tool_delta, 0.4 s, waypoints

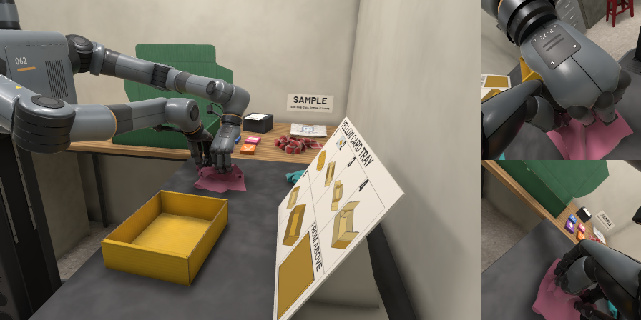R -122 383 972, 10 99 0, 25 -2 97, 0, tips 16 40 123, 24 54 125, 6 54 125, -13 48 121. L -55 384 937, 4 99 14, 32 -14 94, 0, tips 16 -37 125, 24 -53 126, 6 -52 126, -13 -47 121. Base. Camera 444, 0 35 93, 100 -1 0

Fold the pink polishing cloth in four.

R503492517489492504500t502508497i499494498m500497499r500500500 L501483526493498509500t502483494i499511496m500507497r500500500 B500500500
